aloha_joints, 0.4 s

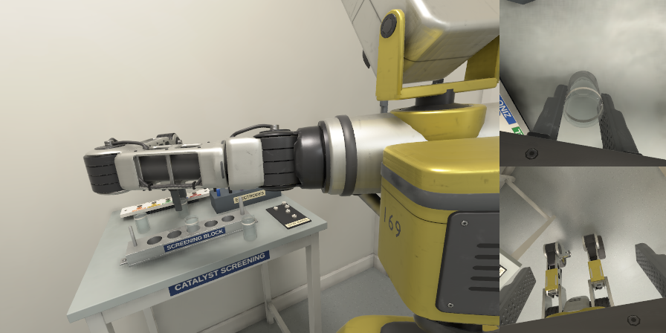R joints 137 33 -105 96 -50 98 -119, 383 -126 279, 0 0 -100, 0 -100 0, 110. L joints 78 98 -78 91 -88 89 -95, 316 573 46, 0 0 -100, -100 -3 0, 34. Torso joints 346. Base. Camera -318 195 346, 94 19 -27, 17 -98 -11
[1.354, 1.703, -1.368, 1.584, -1.540, 1.557, -1.653, 0.31, 2.385, 0.570, -1.828, 1.677, -0.880, 1.709, -2.075, 1.00, 0.346, 0.000, 0.000, 0.000]

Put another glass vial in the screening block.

[1.365, 1.719, -1.341, 1.605, -1.537, 1.594, -1.647, 0.24, 2.385, 0.571, -1.828, 1.678, -0.880, 1.709, -2.075, 1.00, 0.346, 0.000, 0.000, 0.000]
